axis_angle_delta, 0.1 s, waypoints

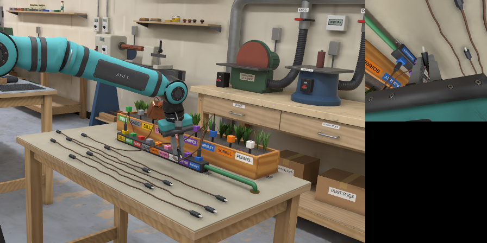R 745 -276 91, 25 -1 -97, -82 53 -22, 13. Camera -398 -1068 505, 81 55 -22, 57 -82 6

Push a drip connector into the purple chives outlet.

position: 1.0 0.3 1.5; rotation: 0.60 -0.64 -0.49 16.6; gripper: 0.0
